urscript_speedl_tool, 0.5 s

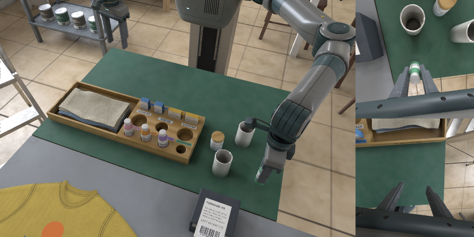R -236 651 974, 0 100 0, -84 0 54, 66. L 275 739 420, 0 100 0, 34 0 94, 31. Camera 1579, 1 76 65, 100 -2 0

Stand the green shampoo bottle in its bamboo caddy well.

speedl(in_tool([0.000, 0.000, 0.000, 0.00, 0.00, 0.00]), a=5) # right
rq_move(123) # right
speedl(in_tool([0.011, 0.001, -0.114, 0.00, 0.00, 0.00]), a=5) # left
rq_move(198) # left
